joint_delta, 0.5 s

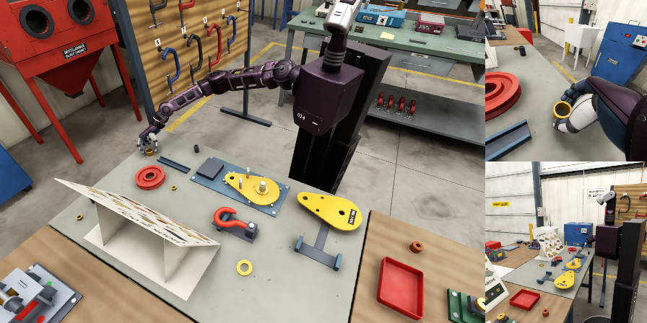R joints 46 66 -58 53 110 -28 11, 557 -502 19, 31 44 -84, 82 -58 0, 35, tips 13 15 105, 20 63 106, 5 61 106, -9 34 56, -18 33 50. Torso joints 682. Base. Camera 844 371 787, -50 -50 -71, -72 70 2

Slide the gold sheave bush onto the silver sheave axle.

R500500500500500500500480t500506499i500493499m500493498r500499499l500500500 B500500500
